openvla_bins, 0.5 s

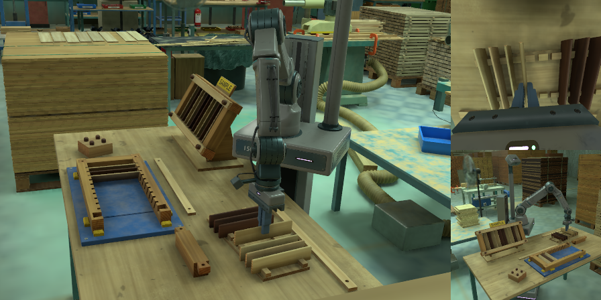R 103 210 1393, -4 94 35, -44 -33 84, 6. Base. Camera 754, 4 -94 -35

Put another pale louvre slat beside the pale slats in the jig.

83 85 144 142 127 137 0 128 128 128
